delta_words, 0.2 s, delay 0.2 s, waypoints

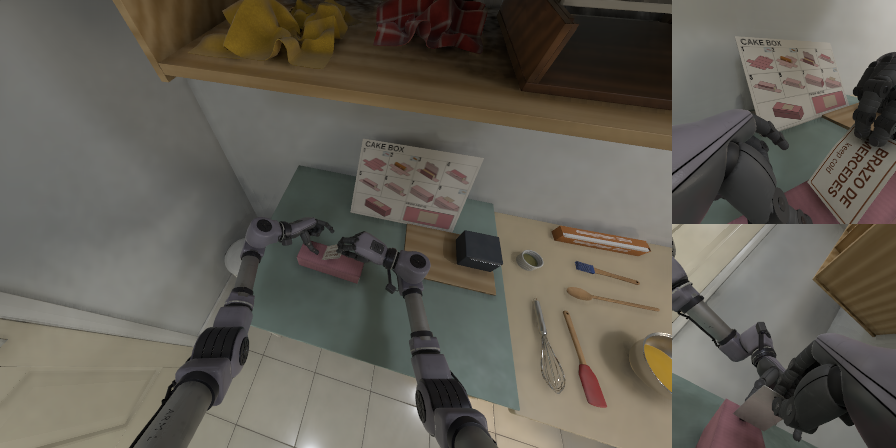R 19 646 314, -73 62 28, -55 -78 28, 0, tips 16 42 122, 21 54 124, 5 55 124, -12 43 56, -28 40 51. L -46 699 381, 59 78 -20, -51 16 -85, 52, tips 15 0 124, 25 -92 125, 5 -44 74, -11 -40 66, -27 -37 60. Base. Head 0 57. Camera 787, 0 84 54, 100 0 0

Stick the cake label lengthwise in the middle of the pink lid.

R left 3 down 1 away 2t500503499i500499500m500498499r500500500l500500500 L left 4 up 9 away 1 tipaway 0 open 2t498502499i500500500m500500500r500500500l500500500 B500501500 E497505
